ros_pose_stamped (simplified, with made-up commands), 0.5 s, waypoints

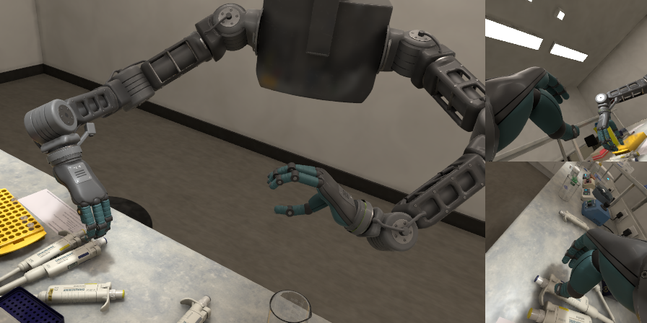R 607 -379 77, 2 -1 -100, 49 87 0, 40, tips 15 19 124, 21 74 125, 4 74 125, -12 75 122. L 572 -16 216, 12 -95 -29, -3 29 -96, 54, tips 15 -12 124, 21 -81 126, 4 -81 125, -12 -82 122. Base. Camera 1255 24 650, -86 -14 -48, -21 97 9
right_pose: {position: {x: 0.6070, y: -0.3789, z: 0.0772}, orientation: {x: 0.253, y: 0.967, z: -0.004, w: 0.011}}
right_gripper: {position: 0.0399}
right_thumb: {thumb_x: 0.0148, thumb_y: 0.0192, thumb_z: 0.1245}
right_index: {index_x: 0.0210, index_y: 0.0743, index_z: 0.1252}
right_middle: {middle_x: 0.0041, middle_y: 0.0741, middle_z: 0.1254}
right_ring: {ring_x: -0.0124, ring_y: 0.0751, ring_z: 0.1218}
left_pose: {position: {x: 0.5717, y: -0.0157, z: 0.2157}, orientation: {x: -0.051, y: 0.802, z: -0.594, w: 0.040}}
left_gripper: {position: 0.0537}
left_thumb: {thumb_x: 0.0150, thumb_y: -0.0125, thumb_z: 0.1243}
left_index: {index_x: 0.0210, index_y: -0.0813, index_z: 0.1256}
left_middle: {middle_x: 0.0041, middle_y: -0.0811, middle_z: 0.1253}
left_ring: {ring_x: -0.0124, ring_y: -0.0818, ring_z: 0.1216}
base: {forward: 0.0000, left: 0.0000, turn_left: 0.000}

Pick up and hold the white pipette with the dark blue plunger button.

right_pose: {position: {x: 0.6170, y: -0.3858, z: 0.0701}, orientation: {x: 0.253, y: 0.967, z: -0.004, w: 0.011}}
right_gripper: {position: 0.0396}
right_thumb: {thumb_x: 0.0152, thumb_y: 0.0198, thumb_z: 0.1241}
right_index: {index_x: 0.0210, index_y: 0.0738, index_z: 0.1252}
right_middle: {middle_x: 0.0041, middle_y: 0.0738, middle_z: 0.1253}
right_ring: {ring_x: -0.0124, ring_y: 0.0749, ring_z: 0.1217}
left_pose: {position: {x: 0.5716, y: -0.0158, z: 0.2145}, orientation: {x: -0.051, y: 0.802, z: -0.593, w: 0.039}}
left_gripper: {position: 0.0532}
left_thumb: {thumb_x: 0.0152, thumb_y: -0.0129, thumb_z: 0.1245}
left_index: {index_x: 0.0210, index_y: -0.0821, index_z: 0.1257}
left_middle: {middle_x: 0.0041, middle_y: -0.0804, middle_z: 0.1248}
left_ring: {ring_x: -0.0125, ring_y: -0.0816, ring_z: 0.1216}
base: {forward: 0.0002, left: 0.0004, turn_left: 0.000}
